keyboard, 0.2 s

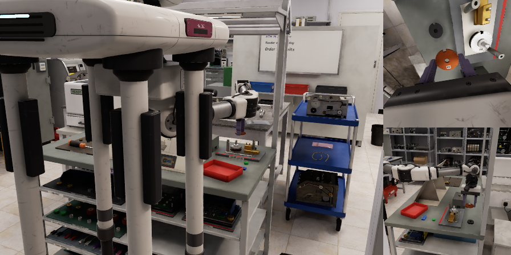R 248 425 1569, 0 100 -1, -42 -1 -91, 53. Base. Camera 514, 0 25 97, 100 -1 0

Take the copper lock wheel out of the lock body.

> d5 f36 w16 x10
